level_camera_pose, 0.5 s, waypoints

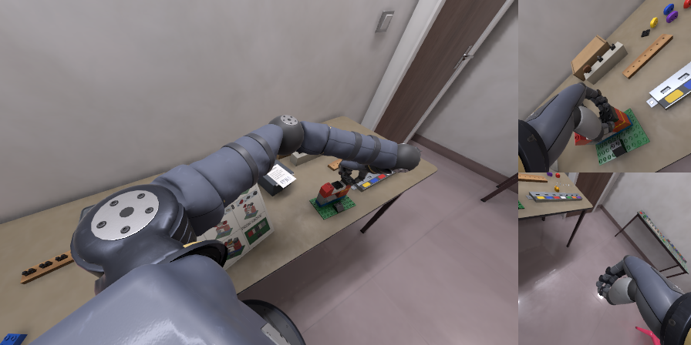R 500 333 -98, 0 100 0, 72 0 70, 0, tips 16 43 123, 24 52 125, 6 49 125, -10 42 60, -22 40 55. L 338 485 440, -1 100 1, 38 1 -92, 25, tips 15 -26 124, 23 -66 125, 8 -66 125, -10 -43 56, -22 -42 51. Base. Head 46 46. Camera 599, 0 72 70, 100 0 0
R625583226500600500572500570000t500500500i500500500m500500500r500500500l500500500 L584621360499600501538501408025t500500500i500500500m500500500r500500500l500500500 B500500500 E500500

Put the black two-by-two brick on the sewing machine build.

Rt500502500i499498499m500499500r500500499 L584621360499600501538501408011t503468488i498516495m498516493
